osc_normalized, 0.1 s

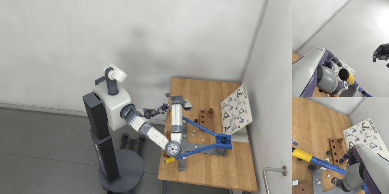R 440 -321 1083, 0 0 -100, 99 14 0, 26, tips 15 18 124, 15 75 125, 6 43 74, -10 40 65, -21 39 60. L 450 -158 937, 16 -97 20, -81 -25 -53, 24, tips 15 -19 124, 15 -74 125, 6 -43 74, -10 -40 65, -21 -39 60. Base. Camera -468 -1176 2425, 40 59 -70, 81 -58 -3

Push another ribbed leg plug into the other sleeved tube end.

[0.061, 0.005, -0.062, 0.010, 0.009, 0.042, 0.47, 0.000, 0.000, 0.000, 0.001, -0.006, 0.002, 0.000, 0.000, 0.000, 0.000, 0.000, 0.000, 0.000, 0.000, 0.000, -0.020, 0.073, 0.014, 0.000, 0.000, 0.000, 0.49, 0.000, 0.000, 0.000, 0.000, 0.000, 0.000, 0.000, 0.000, 0.000, 0.000, 0.000, 0.000, 0.000, 0.000, 0.000, 0.000, 0.000, 0.000]
